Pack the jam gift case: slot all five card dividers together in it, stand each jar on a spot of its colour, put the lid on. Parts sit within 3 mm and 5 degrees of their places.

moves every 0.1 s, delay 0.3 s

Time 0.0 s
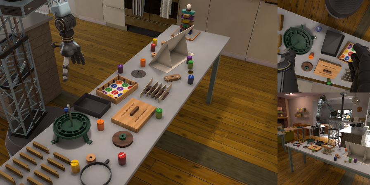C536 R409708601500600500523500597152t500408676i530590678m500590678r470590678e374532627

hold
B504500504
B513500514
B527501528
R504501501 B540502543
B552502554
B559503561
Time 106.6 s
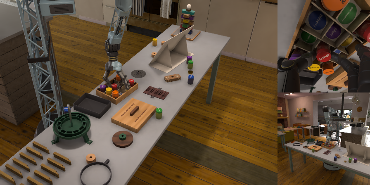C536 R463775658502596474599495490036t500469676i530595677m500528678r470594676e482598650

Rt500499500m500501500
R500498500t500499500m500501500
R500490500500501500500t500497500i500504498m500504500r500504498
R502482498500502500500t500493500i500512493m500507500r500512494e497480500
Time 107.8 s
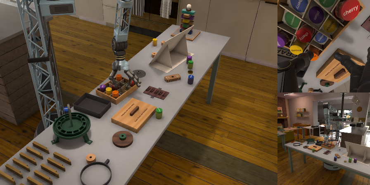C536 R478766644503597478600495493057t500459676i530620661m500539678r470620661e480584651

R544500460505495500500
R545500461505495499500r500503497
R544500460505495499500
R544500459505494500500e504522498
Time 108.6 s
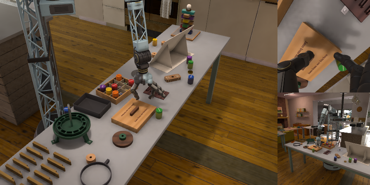C536 R515766612505600494600496508057t500459676i530624657m500539678r470624657e483590654

R531506473502498499500
R521506481
R510505491
R503502497
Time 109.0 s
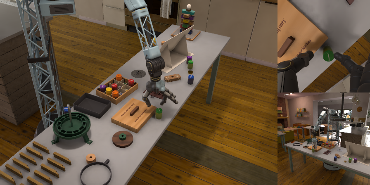C536 R532768597504600500599496514057t500459676i530624657m500539678r470624657e483604651

hold
hold
R501505500t500501500m500498500
R502511500t500505500m500495500
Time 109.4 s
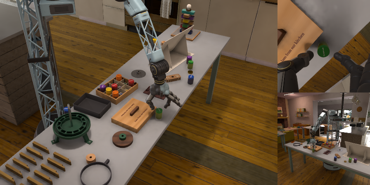C536 R536769594505600501599495514057t500459676i530624657m500539678r470624657e483612649

R501517500500499500500
R500518500m500495500
R500512500t500505500m500495500
R500506501t500505500m500495500
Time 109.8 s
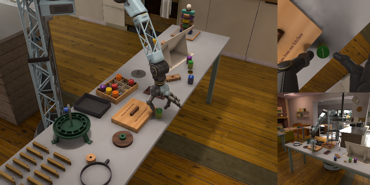C536 R537772594505600501599495514052t500461676i530624657m500536678r470624657e483614649

Rm500495500
Rt500505500m500495500
Rt500499500m500495500
Rt500501500m500498499
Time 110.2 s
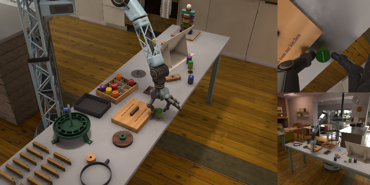C536 R537776594505600501599495515041t500466676i530624657m500531678r470624657e482619648

Rt500503499i500498501m500494498r500497503
R500498500t500508498i500494505m500490497r500493506
R500490500i500493506m500489497r500493506
R500479500t500508498i500492506m500489497r500492506
R500462500t500508498i500492506r500492506e502464504
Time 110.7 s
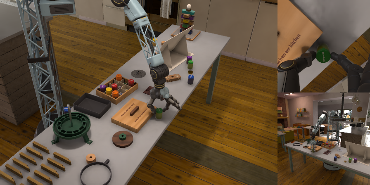C536 R537776594505600501599495515037t500467676i530623659m500528678r470624658e482619648

R496450503i500492506r500492506e503452508
R484449514i500492505r500492505
R470457526i500492505m500489497r500492505
R457473536i500492505r500492505
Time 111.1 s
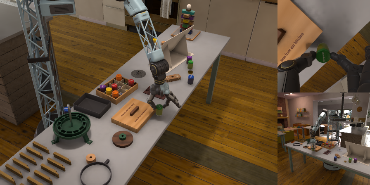C536 R537766594506600501599494515036t500468676i530613666m500527678r470613666e483611649

R451486542i500492504r500492505
R446497546
R447500546
R446501546i500495502r500499500
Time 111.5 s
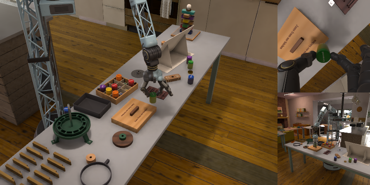C536 R524751605506600500599494515036t500468676i530604672m500527678r470604672e481586652

R446502546
R446502546
R446502546r500497501
R447502546
